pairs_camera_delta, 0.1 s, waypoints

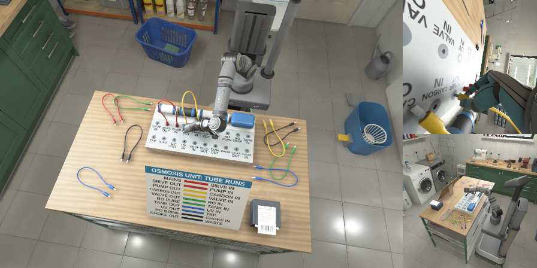R -73 -45 1272, -27 -25 93, -93 31 -18, 3, tips 13 28 105, 13 49 106, 6 38 53. Base. Camera 1191, 2 -45 -89

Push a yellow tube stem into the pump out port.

position x=+0 y=+6 z=+14 rotation rx=+0.0 ry=+0.1 rz=-0.1 grip=-3 thumb thumb_x=+4 thumb_y=+25 thumb_z=-11 index index_x=+5 index_y=-25 index_z=-12 middle middle_x=+0 middle_y=+0 middle_z=+0 | base forward=+0 left=+0 turn_left=+0.0
